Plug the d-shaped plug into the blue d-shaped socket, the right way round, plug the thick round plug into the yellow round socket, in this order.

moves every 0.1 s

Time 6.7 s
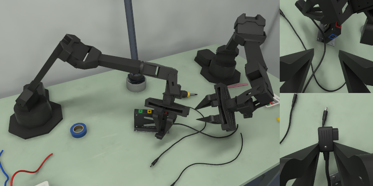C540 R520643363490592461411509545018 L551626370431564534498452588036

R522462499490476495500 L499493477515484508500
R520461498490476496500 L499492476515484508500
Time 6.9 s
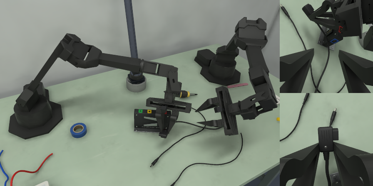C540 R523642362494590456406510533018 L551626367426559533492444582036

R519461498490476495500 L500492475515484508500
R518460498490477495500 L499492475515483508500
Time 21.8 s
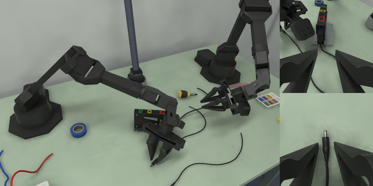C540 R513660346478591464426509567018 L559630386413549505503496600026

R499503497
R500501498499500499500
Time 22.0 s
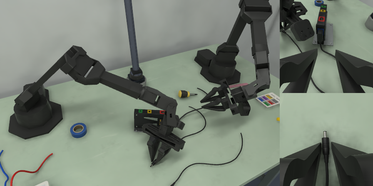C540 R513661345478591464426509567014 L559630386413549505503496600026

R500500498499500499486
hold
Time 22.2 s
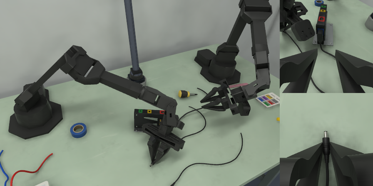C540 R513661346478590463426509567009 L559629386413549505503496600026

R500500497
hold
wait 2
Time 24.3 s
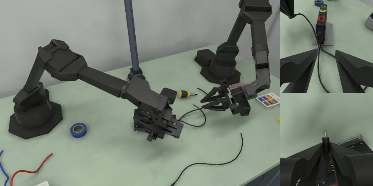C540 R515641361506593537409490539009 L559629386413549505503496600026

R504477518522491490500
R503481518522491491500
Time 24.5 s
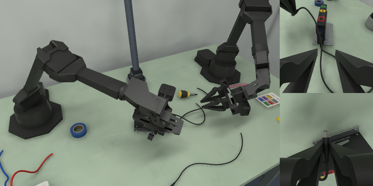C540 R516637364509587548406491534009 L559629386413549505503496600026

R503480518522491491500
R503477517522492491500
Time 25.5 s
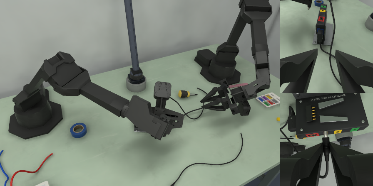C540 R516628376507551585401496511009 L559629386413549505503496600026

hold
R501491500
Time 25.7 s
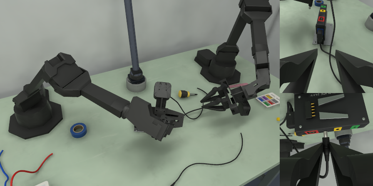C540 R516627377507549587401496510009 L559629386413549505503496600026

hold
R500490500
R497481504503500495500
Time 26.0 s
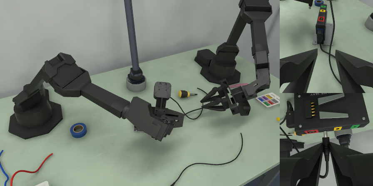C540 R516627377507549587401497510009 L559629386413549505503496600026

R494471509506500493500
R490467514511500491500
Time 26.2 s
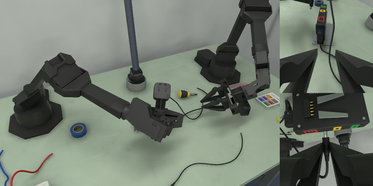C540 R516627377507546589401496510009 L559629386413549505503496600026

R489463517513500489500
R489464517514499489500
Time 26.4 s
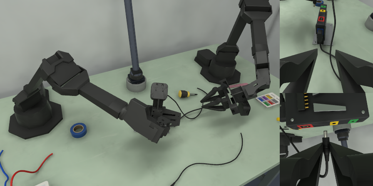C540 R514625380508539592400499509009 L559629386413549505503496600026

R489468516513500490500
R490471514512500491500
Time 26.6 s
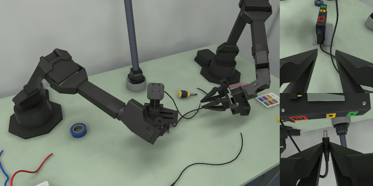C540 R513623382509531595400501509009 L559629386413549505503496600026

R490473512510500491500
R492478509507499492500
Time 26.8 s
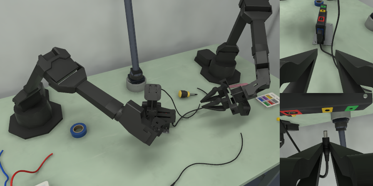C540 R511622384510525596400502509009 L559629386413549505503496600026

R494483507
R497491505502500496500
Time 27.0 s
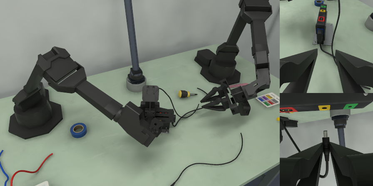C540 R510622385510521597400504509009 L559629386413549505503496600026

R499498505501500498500
R500498504
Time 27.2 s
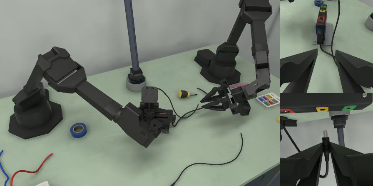C540 R510623386509520597400503509009 L559629386413549505503496600026

R501497503
hold
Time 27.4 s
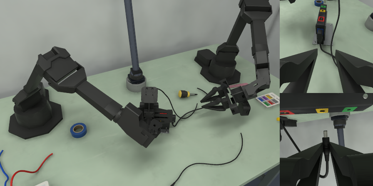C540 R510624386510520597400504509009 L559629386413549505503496600026

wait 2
R502500498500501499500
R503504495
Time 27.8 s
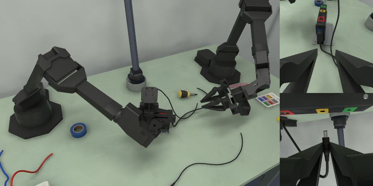C540 R510624386510520597400504509009 L559629386413549505503496600026

R504507494
R504505493500501499500
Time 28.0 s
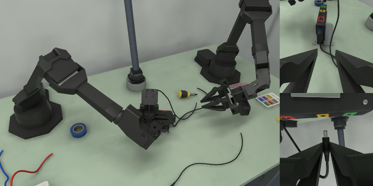C540 R510626386510520598400503509009 L559629386413549505503496600026

R503501494
R503498496500501498500
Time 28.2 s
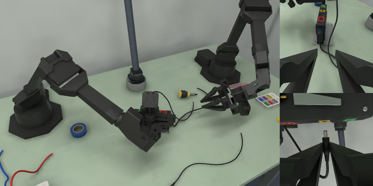C540 R511627385510520598401502510009 L559629386413549505503496600026

R502496497
hold
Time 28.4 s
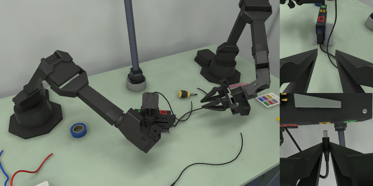C540 R511627385510520598401502510009 L559629386413549505503496600026

hold
R502497499
R502500499499499498500
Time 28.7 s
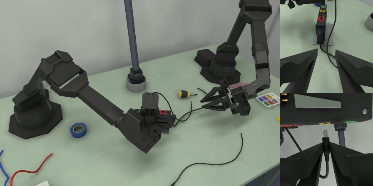C540 R511628385510520598401503510009 L559629386413549505503496600026

R501501499
R501502499
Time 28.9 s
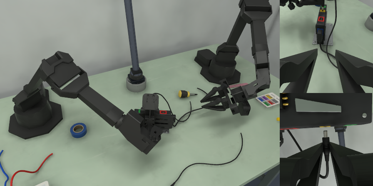C540 R511629384510520598400502509009 L559629386413549505503496600026

R500501500
R500502500500500499500
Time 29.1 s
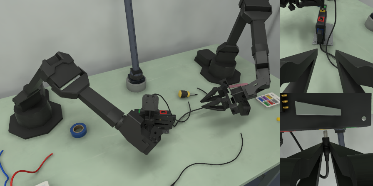C540 R511630384509520598400503509009 L559629386413549505503496600026

R500504500
R500506500500501501500
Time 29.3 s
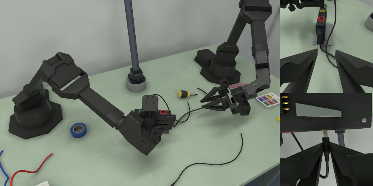C540 R511630384510520598400503509009 L559629386413549505503496600026

R499509500499500502500
R499510500
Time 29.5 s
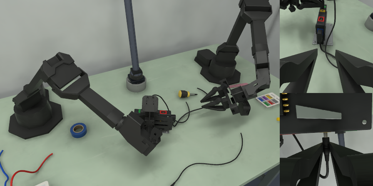C540 R511631384510520598400503510009 L559629386413549505503496600026

R499510500
hold
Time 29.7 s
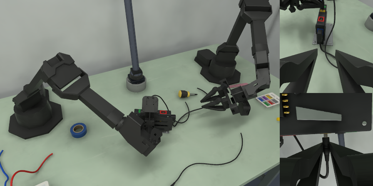C540 R511631384510520598400503510009 L559629386413549505503496600026

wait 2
R499507499
R500507499498499500500
R499511498498499501500
R498515498497499502500
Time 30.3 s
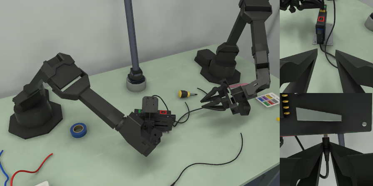C540 R511631384510519598400503509009 L559629386413549505503496600026

R498518498497499503500
R497519498
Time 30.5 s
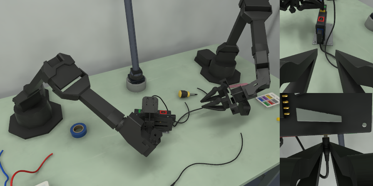C540 R511632384510519598400503509009 L559629386413549505503496600026

R497518498
hold
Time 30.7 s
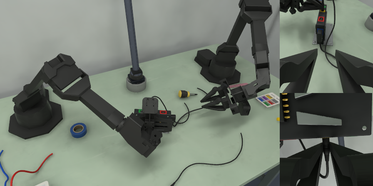C540 R511632384510520598400503509009 L559629386413549505503496600026

hold
R499505499498500501500
R500495499498500499500
R501487500499500497500
R502482500499500496500
R502481500499500495500
hold
R501484500499500496500
R501486500
R501487500
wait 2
R501487499499500497517
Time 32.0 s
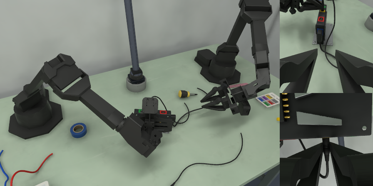C540 R511632384510520598400503509011 L559629386413549505503496600026

hold
hold
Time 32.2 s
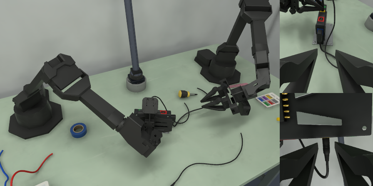C540 R511632384510520598400503509026 L559629386413549505503496600026

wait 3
R501489496
R500491489499500498500
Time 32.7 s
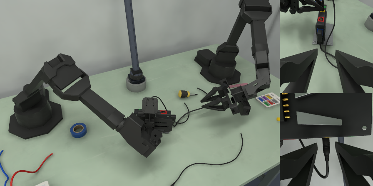C540 R511632384510520598400503509026 L559629386413549505503496600026

R499492479500500499500
R498491468
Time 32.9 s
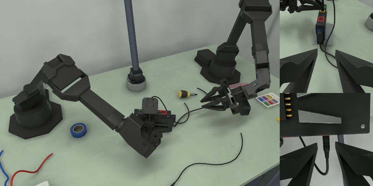C540 R511631383510520598400503509026 L559629386413549505503496600026

R497487461
R496479458
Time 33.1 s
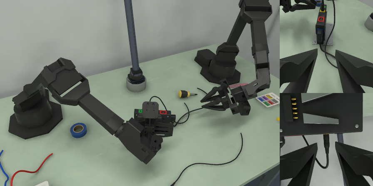C540 R510631377509519598400502509026 L559629386413549505503496600026

R497474462500500498500
R497473469
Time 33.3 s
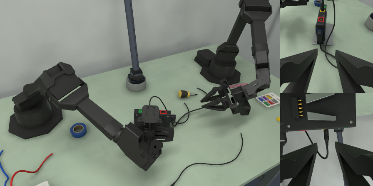C540 R510628371509519598400502509026 L559629386413549505503496600026

R498477479
R499483488
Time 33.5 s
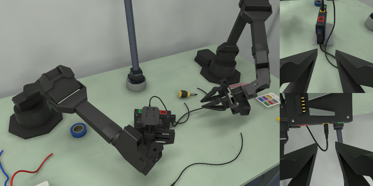C540 R509625367510519598400502509026 L559629386413549505503496600026

R500488494
hold
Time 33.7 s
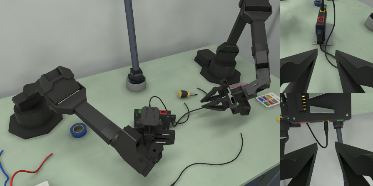C540 R509624366510519598400503509026 L559629386413549505503496600026

hold
hold
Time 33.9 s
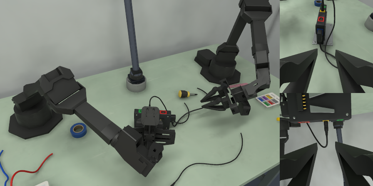C540 R509624366509519598400503509026 L559629386413549505503496600026

hold
hold
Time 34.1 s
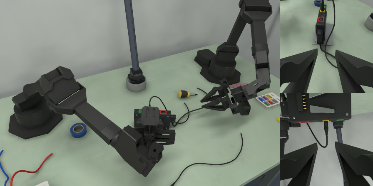C540 R509624366509519598400503509026 L559629386413549505503496600026

hold
hold
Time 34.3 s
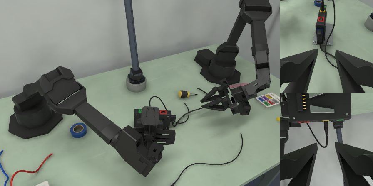C540 R509624366509519598400503509026 L560629386413549505503496600026

hold
hold
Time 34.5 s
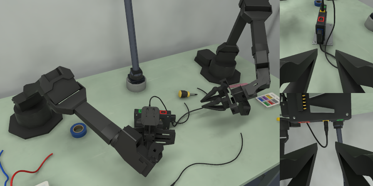C540 R509624366509519598400503509026 L560629386413549505503496600026

done
